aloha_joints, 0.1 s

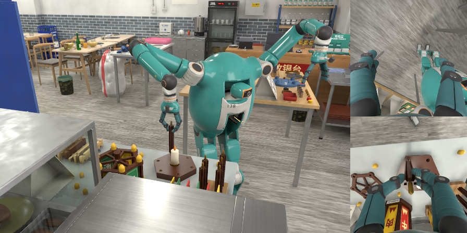R joints 67 129 -72 133 108 -65 -30, 244 -447 177, 0 3 -100, 65 76 2, 12, tips 0 -14 144, 12 14 146, -12 15 146. L joints 5 136 21 109 -43 86 -60, 340 328 370, 0 0 -100, 0 -100 0, 126, tips 0 75 145, 12 -74 147, -12 -74 147. Torso joints 475. Base. Camera 1369 -887 756, -85 35 -39, 38 93 0
[0.088, 2.381, 0.369, 1.897, -0.748, 1.493, -1.055, 1.00, 0.000, 0.075, 0.145, 0.012, -0.074, 0.147, -0.012, -0.074, 0.147, 1.172, 2.255, -1.263, 2.322, 1.889, -1.137, -0.524, 0.09, 0.000, -0.014, 0.144, 0.012, 0.014, 0.146, -0.012, 0.015, 0.146, 0.475, 0.000, 0.000, 0.000]

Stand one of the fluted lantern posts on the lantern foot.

[0.088, 2.381, 0.369, 1.897, -0.748, 1.493, -1.055, 1.00, 0.000, 0.075, 0.145, 0.012, -0.074, 0.147, -0.012, -0.074, 0.147, 1.164, 2.248, -1.272, 2.323, 1.877, -1.122, -0.519, 0.00, 0.000, 0.015, 0.127, 0.012, -0.012, 0.133, -0.012, -0.011, 0.133, 0.475, 0.000, 0.000, 0.000]
